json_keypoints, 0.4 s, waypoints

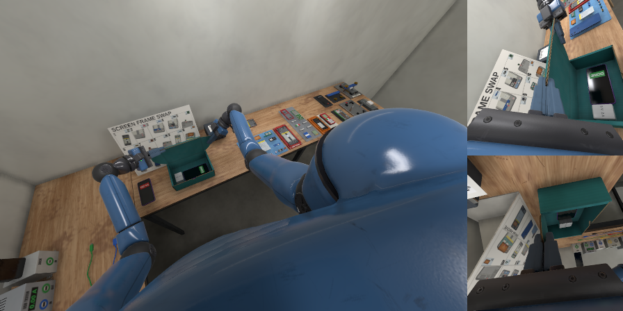R 641 -193 144, 6 70 -71, -100 8 0, 7. L 625 46 243, 35 -85 -39, -68 6 -73, 3. Base. Camera 91 -35 835, 48 -28 -83, -50 -87 0
{"right": {"points": [634.4, -277.5, 229.2, 654.5, -194.1, 144.1, 628.0, -192.1, 144.0]}, "left": {"points": [582.5, 148.1, 290.2, 617.1, 46.6, 235.1, 632.4, 45.3, 251.8]}, "base": [0.0, 0.0, 0.000]}

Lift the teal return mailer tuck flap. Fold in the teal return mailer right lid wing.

{"right": {"points": [634.9, -277.5, 228.7, 653.7, -194.1, 143.6, 629.1, -192.2, 143.6]}, "left": {"points": [563.9, 149.3, 260.9, 613.2, 46.8, 220.9, 623.1, 46.1, 241.7]}, "base": [-0.1, 0.1, 0.000]}
